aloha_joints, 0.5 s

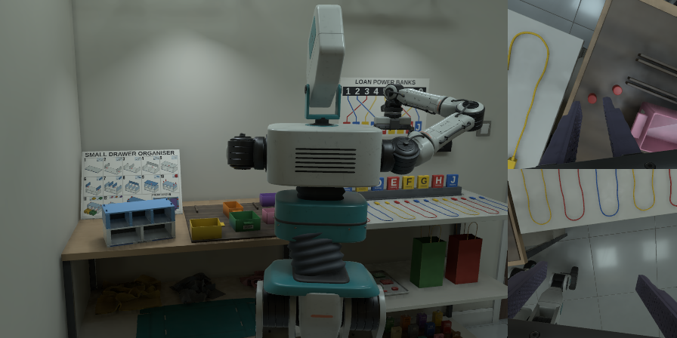R joints 129 57 -106 101 -66 102 -136, 420 -300 1138, 0 0 -100, 0 -100 0, 128. L joints 82 9 -84 77 -99 93 -67, 490 -1 922, 0 0 -100, -72 69 0, 31. Torso joints 388. Base. Camera -1283 133 1416, 98 5 -19, 6 -100 1
[1.427, 0.151, -1.467, 1.337, -1.728, 1.617, -1.163, 0.24, 2.248, 0.993, -1.850, 1.770, -1.157, 1.788, -2.370, 1.00, 0.388, 0.000, 0.000, 0.000]

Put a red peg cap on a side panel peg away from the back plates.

[1.371, 0.147, -1.506, 1.316, -1.770, 1.556, -1.173, 0.24, 2.248, 0.993, -1.850, 1.770, -1.157, 1.788, -2.370, 1.00, 0.388, 0.000, 0.000, 0.000]
